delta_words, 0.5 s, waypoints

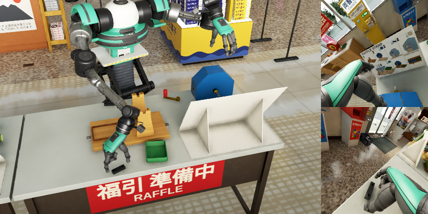R -185 920 923, 9 99 -14, -81 -1 -58, 54, tips 15 -1 124, 16 94 125, 6 43 74, -10 40 66, -21 39 59. L 263 615 1349, 0 100 0, -52 0 85, 96, tips 15 12 123, 21 -106 124, 4 -106 125, -13 -107 122, -28 -104 102. Base. Camera 951, -1 57 82, 100 1 0

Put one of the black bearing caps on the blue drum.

R down 22 tipaway 0 close 1m500500500r500500500l500500500 L right 0 B500500500
